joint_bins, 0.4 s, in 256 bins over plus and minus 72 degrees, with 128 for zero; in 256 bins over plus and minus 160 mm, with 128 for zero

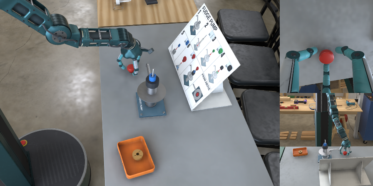R joints 0 29 45 29 -42 133, 579 35 827, 0 -1 -100, -86 -51 0, 58, tips 0 -37 152, 32 19 153, -32 19 153. Torso joints 811. Base. Camera 231 -889 1817, 25 59 -77, 93 -37 2

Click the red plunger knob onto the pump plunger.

128 128 127 128 128 128 77 128 134 128 122 124 128 134 124 128 128 128 128 128
